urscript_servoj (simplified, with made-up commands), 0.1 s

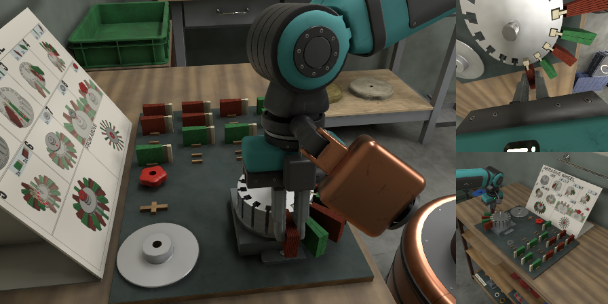R joints -22 9 97 12 70 -78, 686 305 87, -2 21 -98, -99 -11 0, 13. Camera 755 647 441, 2 -82 -57, -100 -1 -1
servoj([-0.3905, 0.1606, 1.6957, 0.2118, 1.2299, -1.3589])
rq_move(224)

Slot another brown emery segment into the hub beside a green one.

servoj([-0.3916, 0.1639, 1.7103, 0.2121, 1.2113, -1.3608])
rq_move(254)
